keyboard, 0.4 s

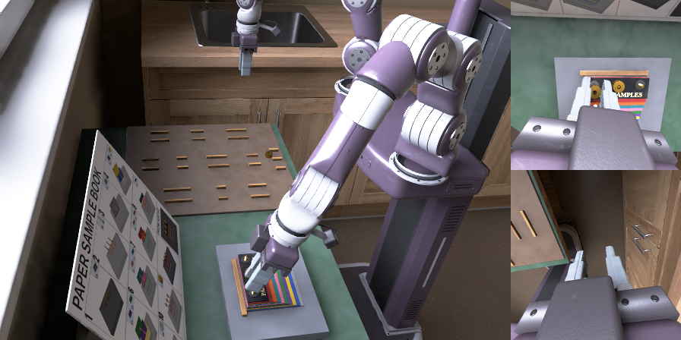R 18 613 1387, 0 100 -1, -19 1 98, 32. L 54 661 575, -34 94 -1, -2 1 100, 18. Base. Camera 1555, 5 59 81, 100 -8 0

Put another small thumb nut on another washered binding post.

L> a5 f8 x18
